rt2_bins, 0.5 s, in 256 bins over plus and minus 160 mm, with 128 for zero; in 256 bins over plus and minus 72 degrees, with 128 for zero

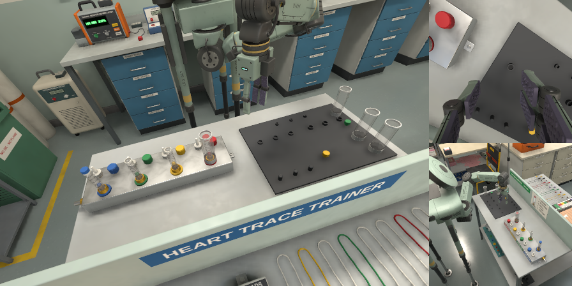R 598 25 186, 0 -1 -100, -53 85 -1, 50. Base. Camera 1040 -175 521, -69 11 -71, 26 96 -11

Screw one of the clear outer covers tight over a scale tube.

0 119 221 122 128 128 146 149 128 128 128
